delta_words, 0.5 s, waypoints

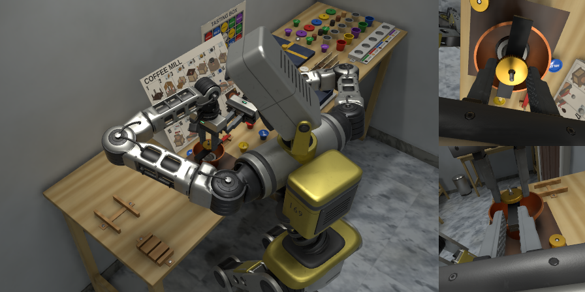R 19 942 1047, -63 17 -76, -77 0 64, 17. L -34 950 982, 0 100 0, -77 0 64, 38. Base. Camera 1140, 0 70 71, 100 0 0

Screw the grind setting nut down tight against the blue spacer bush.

R right 0 L right 0 tipaway 0 open 15 B500500500
